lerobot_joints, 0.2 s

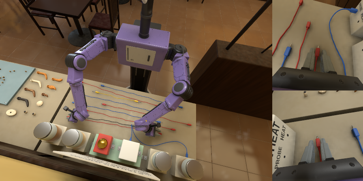R joints 106 19 17 74 -65 -75 -21, 572 -433 33, 3 -71 -71, -100 -3 0, 21. L joints 96 12 43 74 -57 -107 7, 538 249 32, -4 70 -71, 100 5 -1, 21. Torso joints 814. Base. Camera 745 72 993, -47 -6 -88, -21 98 5
{"right_j1.pos": 105.9, "right_j2.pos": 18.9, "right_j3.pos": 16.9, "right_j4.pos": 73.5, "right_j5.pos": -65.2, "right_j6.pos": -74.7, "right_j7.pos": -21.3, "right_grip.pos": 22, "left_j1.pos": 96.4, "left_j2.pos": 11.7, "left_j3.pos": 42.9, "left_j4.pos": 73.6, "left_j5.pos": -57.2, "left_j6.pos": -106.6, "left_j7.pos": 6.5, "left_grip.pos": 22, "t1.pos": 814.0, "forward.pos": 0.0, "left.pos": 0.0, "turn_left.pos": 0.0}

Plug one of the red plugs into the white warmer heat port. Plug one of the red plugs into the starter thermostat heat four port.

{"right_j1.pos": 103.9, "right_j2.pos": 19.8, "right_j3.pos": 17.5, "right_j4.pos": 72.1, "right_j5.pos": -67.0, "right_j6.pos": -73.9, "right_j7.pos": -21.4, "right_grip.pos": 22, "left_j1.pos": 95.1, "left_j2.pos": 12.2, "left_j3.pos": 42.3, "left_j4.pos": 73.1, "left_j5.pos": -59.1, "left_j6.pos": -104.9, "left_j7.pos": 5.7, "left_grip.pos": 22, "t1.pos": 813.7, "forward.pos": 0.0, "left.pos": 0.0, "turn_left.pos": 0.0}
